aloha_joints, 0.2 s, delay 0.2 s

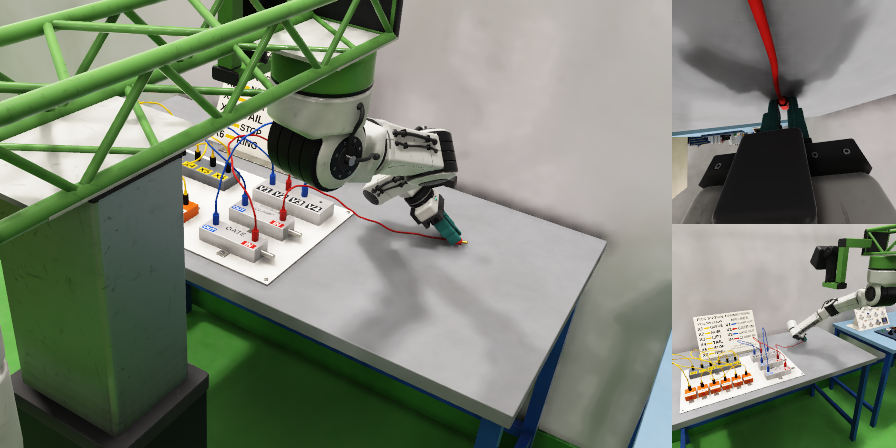R joints 12 71 -125 58 52 -80 -43, 975 -27 870, 26 -66 -71, 93 37 0, 15. Torso joints 548. Base. Camera -507 -481 1813, 75 39 -53, 51 -86 8
[0.214, 1.237, -2.183, 1.004, 0.915, -1.389, -0.756, 0.15, 0.548, 0.000, 0.000, 0.000]

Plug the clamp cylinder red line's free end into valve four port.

[0.246, 1.275, -2.151, 1.090, 0.927, -1.428, -0.757, 0.00, 0.548, 0.000, 0.000, 0.000]
